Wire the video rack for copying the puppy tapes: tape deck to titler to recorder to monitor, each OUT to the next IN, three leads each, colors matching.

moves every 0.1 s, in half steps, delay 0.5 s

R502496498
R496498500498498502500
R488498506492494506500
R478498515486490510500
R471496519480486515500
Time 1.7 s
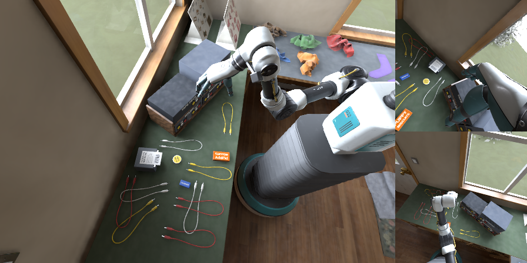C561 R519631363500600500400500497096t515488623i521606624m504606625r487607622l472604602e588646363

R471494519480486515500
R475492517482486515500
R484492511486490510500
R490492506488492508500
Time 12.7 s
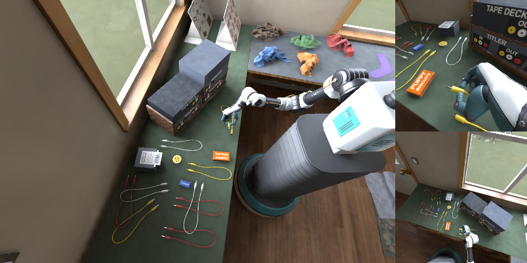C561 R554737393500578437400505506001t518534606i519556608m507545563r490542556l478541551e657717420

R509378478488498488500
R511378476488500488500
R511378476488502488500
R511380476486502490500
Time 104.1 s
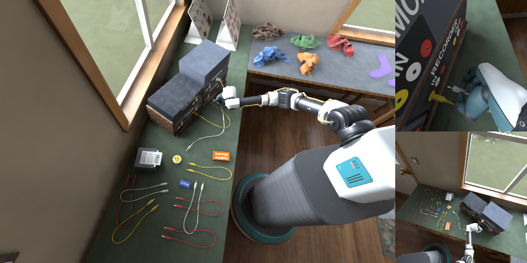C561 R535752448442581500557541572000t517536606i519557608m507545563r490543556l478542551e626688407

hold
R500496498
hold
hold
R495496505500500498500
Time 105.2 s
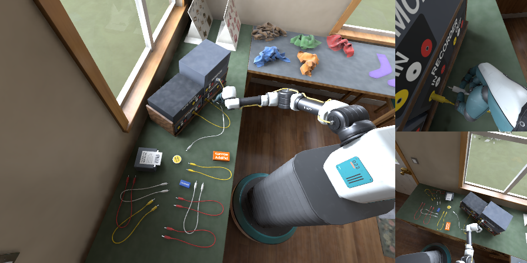C561 R535752449442581500557541572001t517535606i519557608m507545564r490543556l478542551e625689406

R491496505
hold
hold
hold
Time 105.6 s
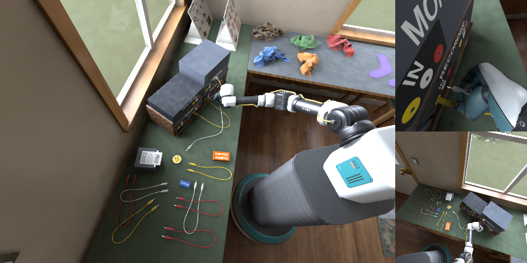C561 R532752452443582498556541572001t517535606i519557608m507545564r490543556l478542551e621690403

Rt501505498i501494497r500500501l501500501
R498494502500500498500t501510495i501490494m500500501l501499501
R494494503t502514493i502487492
R491492505500502498500m500500499
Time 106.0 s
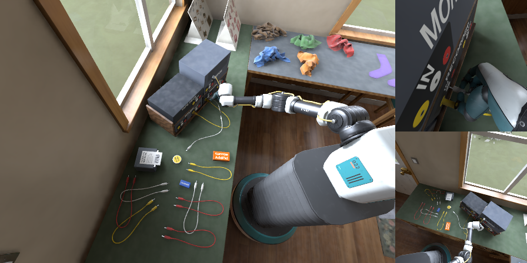C561 R530752453443582499557541572001t517535606i519557608m507545564r490543556l478542551e618690401

R491492505500504500500t503516491i503484490r500500499l500501499
R489492505t504519489i504482488
R489492505500502500500t504521487i505479485r500501499
R487492506500502500500t505523484i505477482
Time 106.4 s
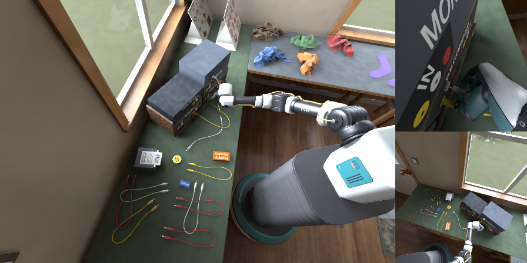C561 R530752453443582499557540572000t517535606i518557608m507545564r490543557l479541552e616691401

R485490506500502500500t506525482i506475479
R483492508500502500500t506526481i506474478
R482492510
hold
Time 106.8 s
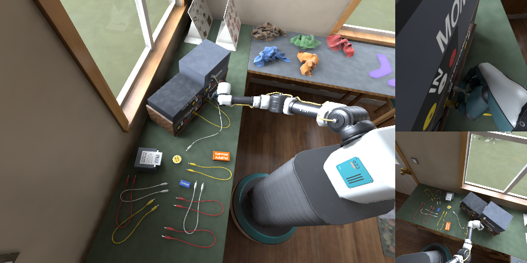C561 R529752454444583499558540570000t516536606i519557608m507545563r490543556l478542551e613691399

R489492505502500500500
hold
R489492505
hold
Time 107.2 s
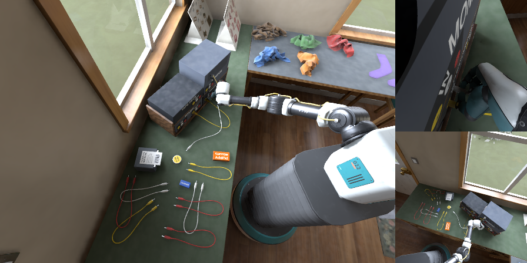C561 R528752455444583500559540570000t515537606i518557608m507545563r490543556l478542551e610691397

R491492505502498502500
R497494504502496502500
R502496502501494504500
R506496499502494502500
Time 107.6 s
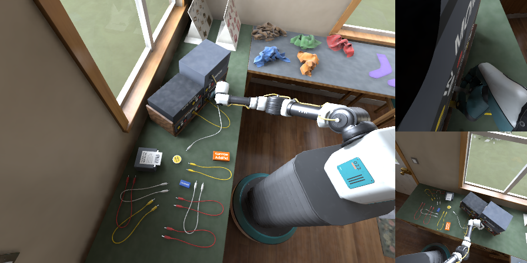C561 R527752455445583500560540569000t515537605i518558608m507545563r490543556l478542551e608691396

R508496497502496502500
hold
Rt506525482i506475480r500500499
Rt505525481
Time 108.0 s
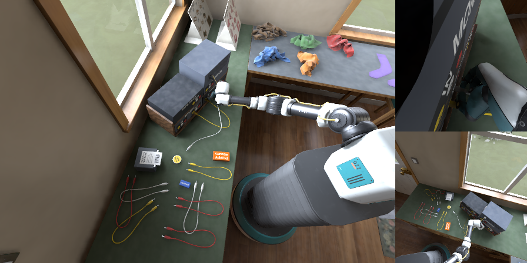C561 R527752455444583500559540570000t515537605i518558609m507545563r490543556l478542551e609691397

Rt505526480i506474478
Rt504521486i505479485
Rt501508496i502492496
Rt500499500i500501500
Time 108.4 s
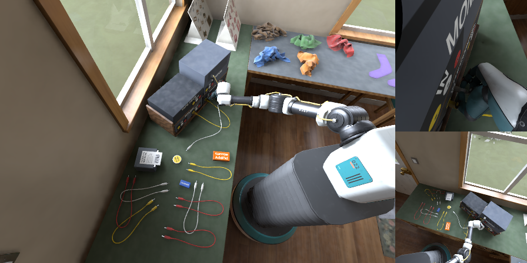C561 R528752455443582499557541572000t516537606i519557609m507545563r490543556l478542551e613691400

R504496499t500497500i500503500
Rt500495501i499505500
Rt500491500i498509499m500499505r500497503l500498504
Rt501491500i499506499m500498507r500498506l500499503
Rt501496499m500498508r500499504l501498506
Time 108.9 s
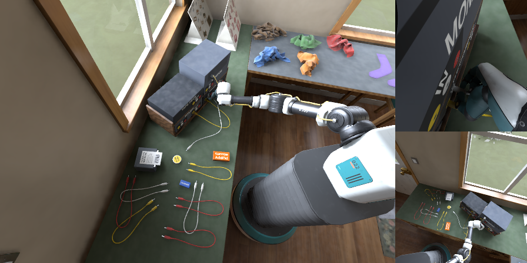C561 R528752455443582499557540572000t516536606i519557609m507545563r490543556l478542551e614691400

Rt501501500m500500506r500500503l500500503
Rm500501504r500501504l500500503
Rl500500502
R502494498r500500502
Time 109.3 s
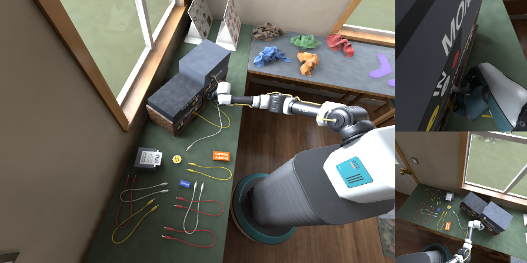C561 R528752455443582499557540572010t516529607i517565608m507544566r490541557l478541553e614691400

R506490499r500499502
R512482498m500500501l501500501
R521470497500498498500
R531452480503494492500l500499501
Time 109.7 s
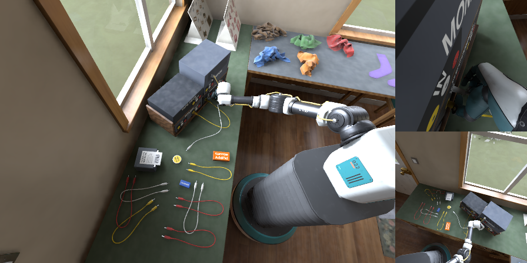C561 R528752455443582499557540572012t518528606i517566608m507543573r490541563l478540557e614691400

R536438463506488485500l500499501
R524444447509478481500
R504458444509468481500r500500501
R484474443508462487500
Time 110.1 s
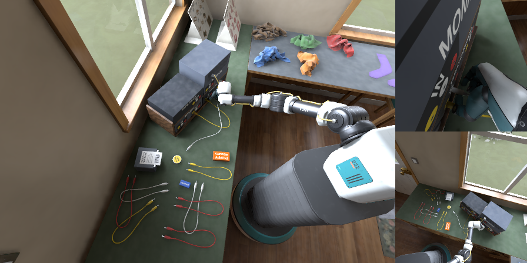C561 R529750455443582499557540572011t518528606i517566608m507544574r490541565l479540559e615690401

R470482443507460493500
R462486442506458499500
R460488442505458505500
R458488440505458509500
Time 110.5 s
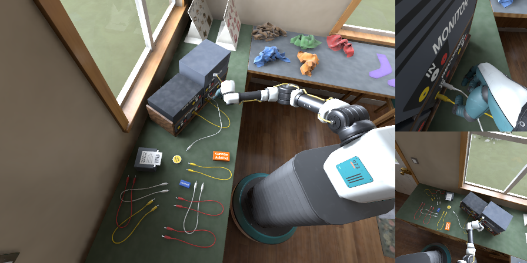C561 R535740447452588497551531581011t518528606i517566608m507544574r490541566l479539560e624683410

R460488438503460510500
R460488438505460511500
R459486436504460513500
R461490434504460513500
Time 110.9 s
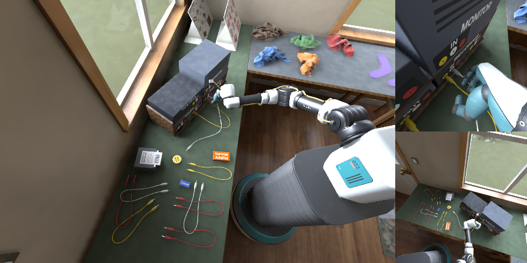C561 R529738437457590489531526591011t518528606i517566608m507544574r490541566l479539560e623685408

R463488434506460513500
R467492435507460511500
R467494433507460511500
R467502433507460507500
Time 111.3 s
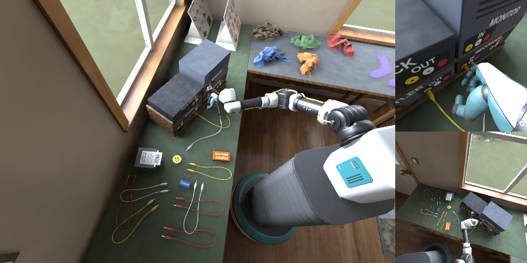C561 R521736425455587480504524597011t518528606i517566608m507544574r490541566l479539560e624689405

R469508431507458505500
R471512431508458501500
R473510432506458501500
R475506434506460503500
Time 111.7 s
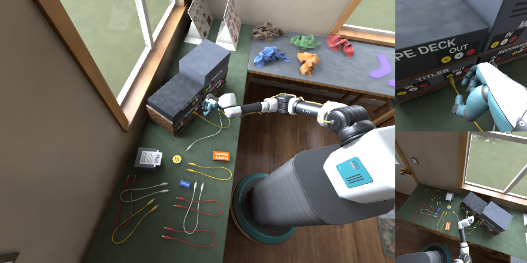C561 R513735411455584470473519594011t518528606i517566608m507544574r490541566l479539560e623694400

R475500434507460505500
R477498434507460505500
R477498434509458507500
R477502436509460509500
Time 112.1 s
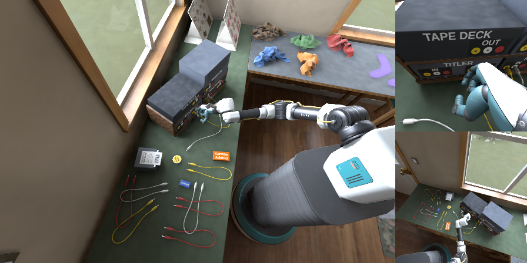C561 R508737400462585464451514586011t518528606i517566608m507544574r490541566l479539560e621699394

R478510440509462511500
R482532453507470509500
R490552468505480507500
R496554483
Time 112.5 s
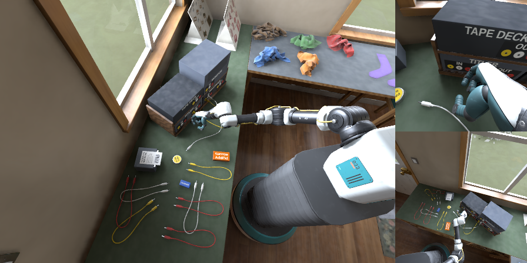C561 R503738387470586459429510570011t518528606i517566608m507544574r490541566l479539560e617703388

R501542492
R502520498
hold
hold
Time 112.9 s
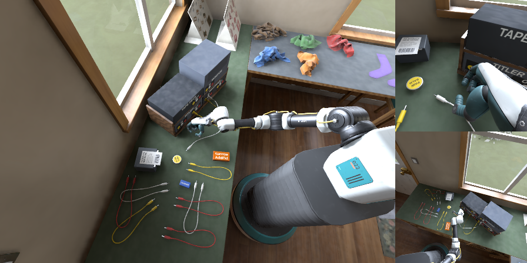C561 R499742377475587457415501552011t518528606i517566608m507544574r490541566l479539560e614706381

hold
hold
R486514470500502500500
R474532444500506500500
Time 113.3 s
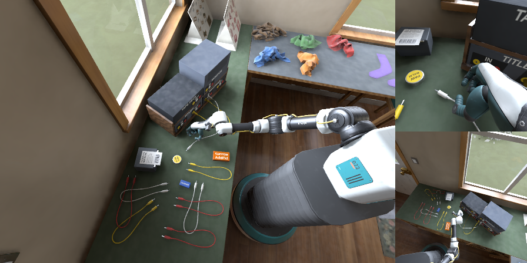C561 R499750376475587457414500550011t518528606i517566608m507544574r490541566l479539560e614708377

R470546437500508500500
R480548457502508502500
R493544479502506502500
R499536492
R502524500
R502516500
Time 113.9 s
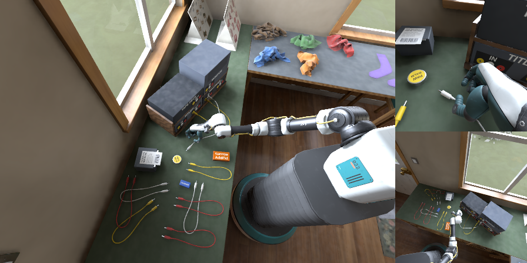C561 R497753371474586457414501552011t518528606i517566608m507544574r490541566l479539560e611710371

R502510498500500500500
R502504498
R502502498
Ri500499500
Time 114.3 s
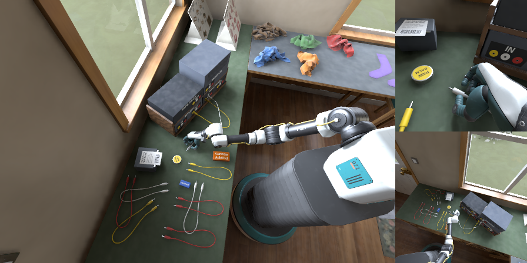C561 R494762366472587459417499555011t518528606i517566608m507544574r490541566l479539560e608711362

hold
hold
Rt500505500i501495500
hold
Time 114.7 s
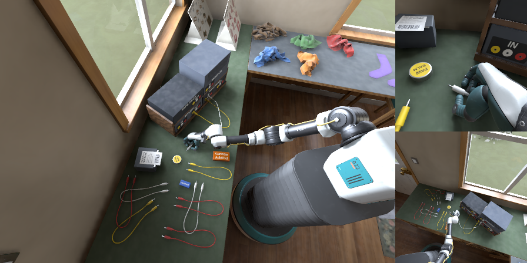C561 R494764366472587458417499555011t518528606i517566608m507544574r490541566l479539560e607711361

Ri500495500
Ri500495500
Ri500495500
Rt499502500i500495500
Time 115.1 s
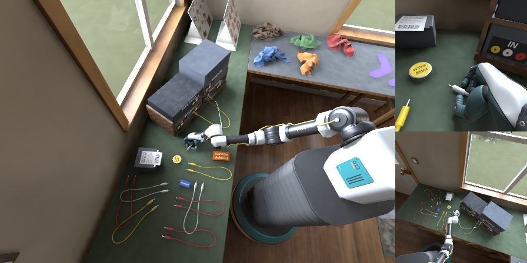C561 R494764366472587458417499555011t518528606i518566608m507544574r490541566l479539560e607711361

Rt499500500i500499500
Rt500505498i501495498m500500498r500500498l500501498
R504502499t500509496i501492495m500500497r500500497l501500497
Ri502491495m500500497l501500497
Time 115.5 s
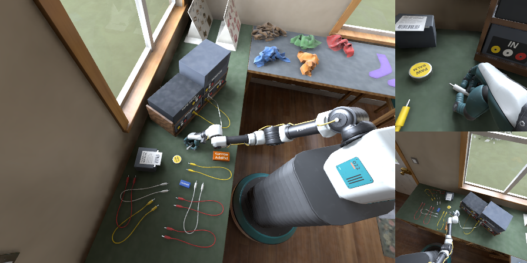C561 R494764366472587459417499555004t518533606i518560608m507544574r490541566l479539560e607711361

Rt501509496m500500497r500500497l501501497
Rm500500497r500500497l501500497
Ri501491496m500500497r500500497l500500498
Rm500500497r500500497l500500498
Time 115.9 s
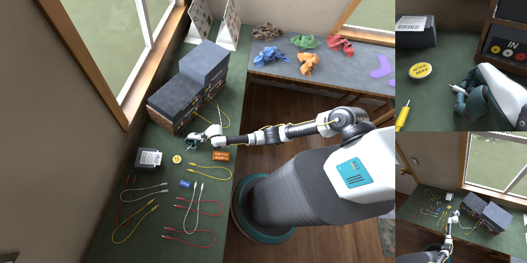C561 R493764366472587459417499555002t518533606i518557608m507544574r490541566l479539559e607711361

hold
R504498501m500500497r500501497l500501498
R506482501498508500500
R507462505496518499500m500500497l500501498
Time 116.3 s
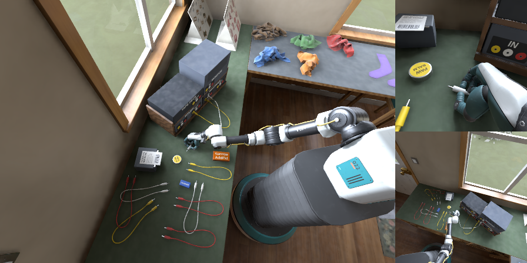C561 R494765366472587459417499555000t518535605i519557607m507544570r490541562l479540555e607711361

R509436507494528501500t501507497i502492496m500501498r499501498
R511422510492536501500t500504498i501495497m500501498l500501499
R513418510490540501500t500503499i501496498r499501499
R512422512490540501500t500504498i500495497r500501499
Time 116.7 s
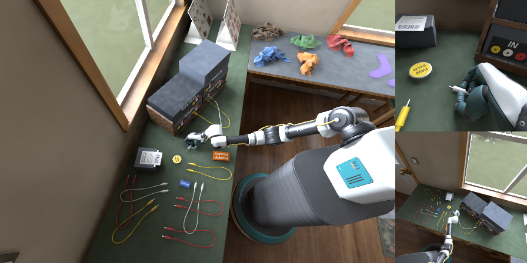C561 R494764366472587459417499555000t518535605i519556608m507544567r490541559l479540553e607711361

R516426518490540499500t501505498i501494497
R519430523492540499500t501506497i501493496
R526438530492540497500t501507497i501492496
R531446535492540497500t501508496i502491495
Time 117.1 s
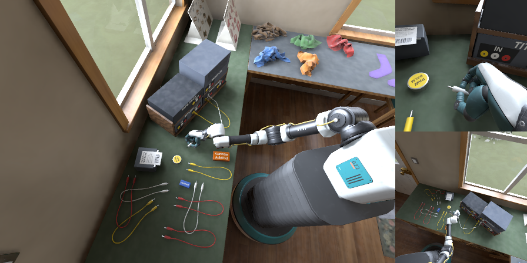C561 R495755367465585460427502568001t518535606i519556608m507545563r490542556l478541551e611713362

R537458541495540495500t501509496
R540468548495540493500
R543480551493540493500
R543488552493540493500
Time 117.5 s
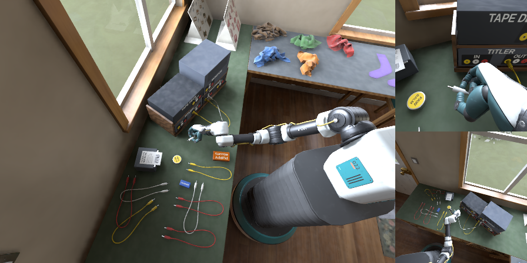C561 R497741371455583466447507585001t517535606i518556608m507545563r490543556l478542551e612713364

R545496555493540493500t502507497i501493496
R548502559491540493500t502508496i501492495
R552506562491540495500t501505498i500495497r500501500
R553508566493540495500t501503499i500496498
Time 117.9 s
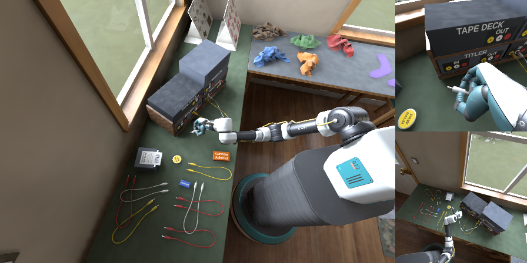C561 R503733379450583475472512595001t517535606i519556608m507545563r490543556l478542551e613712367

R555512570495540495500
R550516574495540495500
R534528571490540497500t501504498
R515540569486538500500
